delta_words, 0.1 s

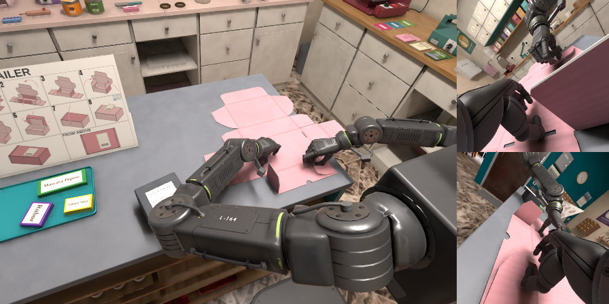R 315 674 556, -26 97 -2, -96 -26 -8, 13, tips 14 22 89, 14 59 91, 5 37 63, -8 33 56, -18 33 50. L 179 678 580, 24 95 22, -71 33 -62, 14, tips 14 -20 91, 14 -58 92, 5 -36 63, -8 -33 55, -18 -32 50. Base. Camera 685, 4 75 66, 100 -5 0

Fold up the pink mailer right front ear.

R right 10 up 29 away 6 tipaway 0 open 1t500499502i499500501m500500500r500501500l500500500 L right 1 down 5 away 1 tipright 1 close 1t500499500i500500500m500500500r500500500l501500501 B500500500
